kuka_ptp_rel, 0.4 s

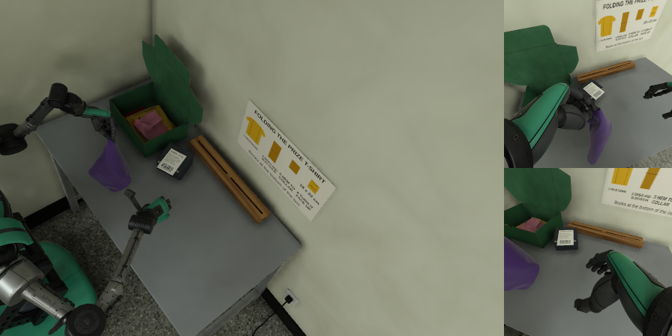R joints 64 75 -72 113 76 -40 51, 492 -214 182, -4 50 -86, 100 -2 -6, 70, tips 15 4 124, 21 89 126, 4 89 125, -13 90 121, -27 88 110. L joints 43 13 -19 116 35 -101 49, 494 41 317, -5 -49 -87, -100 1 5, 0, tips 15 -50 121, 28 -53 125, 3 -55 125, -12 -49 122, -27 -50 109. Torso joints 313. Base. Camera 131 -797 1534, 48 30 -82, 74 -65 19

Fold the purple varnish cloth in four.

R: GRIP(70.3)
L: PTP_REL {A1 -0.01, A2 -0.02, A3 -0.01, A4 -0.06, A5 -0.03, A6 0.04, A7 -0.03}
